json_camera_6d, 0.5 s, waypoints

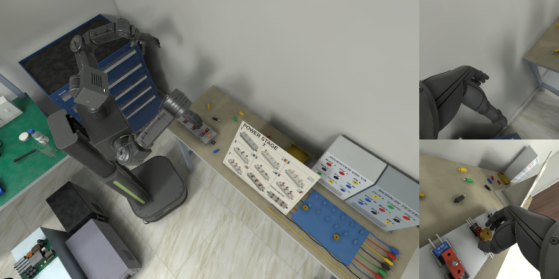R -81 -95 1351, 7 48 88, 92 31 -24, 34, tips 13 16 105, 18 63 106, 3 63 105, -11 63 103, -23 65 92. L -333 -515 1319, 7 47 88, -83 52 -22, 81, tips 13 10 103, 18 -89 104, 3 -90 105, -11 -90 102, -24 -88 86. Base. Camera 1211, -7 -47 -88
{"right": {"position": [-0.081, -0.095, 1.351], "rotation": [0.385, -0.823, 0.418, 0.920, 0.310, -0.238], "gripper": 0.034, "thumb": [0.013, 0.016, 0.105], "index": [0.018, 0.063, 0.106], "middle": [0.003, 0.063, 0.105], "ring": [-0.011, 0.063, 0.103], "little": [-0.023, 0.065, 0.092]}, "left": {"position": [-0.333, -0.515, 1.319], "rotation": [0.556, 0.714, -0.425, -0.829, 0.516, -0.216], "gripper": 0.081, "thumb": [0.013, 0.010, 0.103], "index": [0.018, -0.089, 0.104], "middle": [0.003, -0.090, 0.105], "ring": [-0.011, -0.090, 0.102], "little": [-0.024, -0.088, 0.086]}, "base": [0.000, 0.000, 0.000]}

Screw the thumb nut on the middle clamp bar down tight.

{"right": {"position": [-0.082, -0.094, 1.351], "rotation": [-0.739, -0.569, 0.361, 0.671, -0.670, 0.318], "gripper": 0.034, "thumb": [0.013, 0.016, 0.105], "index": [0.018, 0.063, 0.106], "middle": [0.003, 0.063, 0.105], "ring": [-0.011, 0.064, 0.103], "little": [-0.023, 0.065, 0.091]}, "left": {"position": [-0.332, -0.515, 1.319], "rotation": [0.556, 0.715, -0.424, -0.828, 0.517, -0.216], "gripper": 0.081, "thumb": [0.013, 0.010, 0.103], "index": [0.018, -0.089, 0.104], "middle": [0.003, -0.090, 0.105], "ring": [-0.011, -0.090, 0.102], "little": [-0.024, -0.088, 0.086]}, "base": [0.000, 0.000, 0.000]}
